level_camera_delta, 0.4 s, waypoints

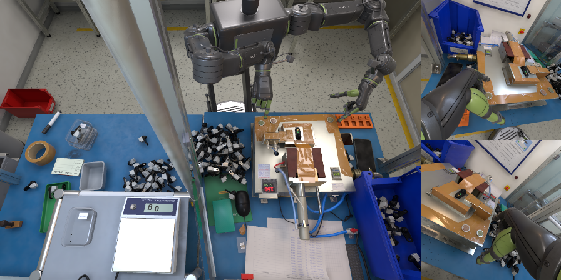R 198 850 537, 2 98 -19, -1 -19 -98, 68, tips 15 -10 123, 15 103 125, 6 43 74, -10 41 66, -21 39 59. L 505 862 530, -74 67 -2, -14 -13 98, 67, tips 15 10 124, 15 -101 125, 6 -43 74, -10 -40 66, -21 -39 59. Base. Camera 1014, -3 91 41, 100 3 0

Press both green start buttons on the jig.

R496503492517487483468t500527501i500481500m500501500r500500500l500500500 L496504504491504473476t500482495i500516492m500500500r500500500l500500500 B500500500
